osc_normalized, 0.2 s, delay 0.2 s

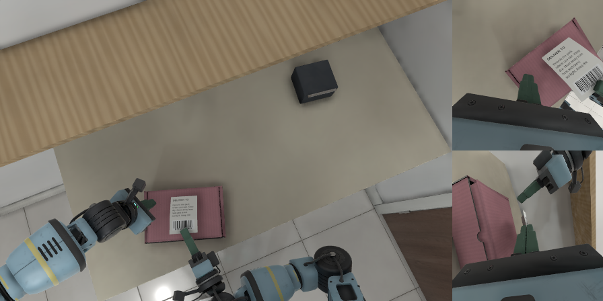R 428 70 165, 94 32 -14, 16 -4 99, 0. L 526 156 147, 20 -31 -93, -84 -55 1, 0. Base. Camera 415 -33 1069, 24 -5 -97, -19 -98 1

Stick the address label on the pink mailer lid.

[0.000, 0.000, -0.096, 0.000, 0.000, 0.014, 0.99, 0.001, -0.010, 0.000, 0.000, 0.000, 0.000, 1.00, 0.000, 0.000, 0.000]
